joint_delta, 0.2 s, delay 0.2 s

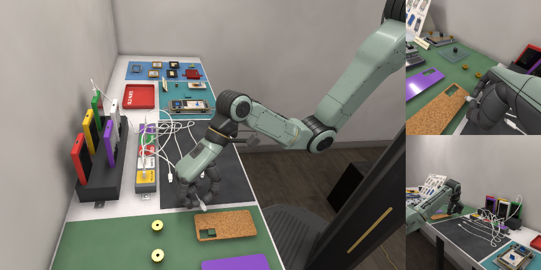R joints -56 15 106 19 -87 6, 298 522 28, -33 11 -94, 47 88 -6, 0, tips 22 42 129, 24 69 131, 8 54 76, -14 52 68. Torso joints 623. Base. Camera 107 832 532, 44 -66 -61, -79 -61 9

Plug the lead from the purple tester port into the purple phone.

R480499476475540526500t501508496i501492496m500500500r500500500 B500500500
